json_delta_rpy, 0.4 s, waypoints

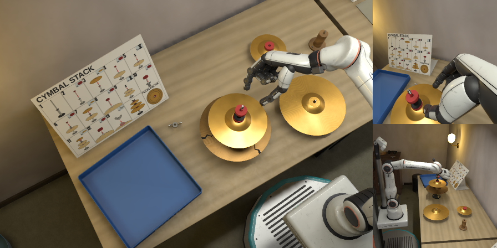R 550 122 284, -12 63 -77, 99 12 -5, 29, tips 21 31 177, 21 102 178, 9 62 105, -14 57 94, -31 56 85. Camera 253 585 1335, 29 -20 -94, -55 -83 0

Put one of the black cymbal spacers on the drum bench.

{"arm": {"position": {"x": -6.7, "y": 19.1, "z": 10.8}, "rotation": {"roll": -1.6, "pitch": -3.1, "yaw": 5.8}, "thumb": {"thumb_x": 0.1, "thumb_y": -0.3, "thumb_z": 0.1}, "index": {"index_x": -0.3, "index_y": -0.1, "index_z": 0.0}, "middle": {"middle_x": -0.1, "middle_y": 0.1, "middle_z": 0.3}, "ring": {"ring_x": -0.1, "ring_y": 0.2, "ring_z": 0.5}, "little": {"little_x": 0.3, "little_y": 0.0, "little_z": 0.0}}}
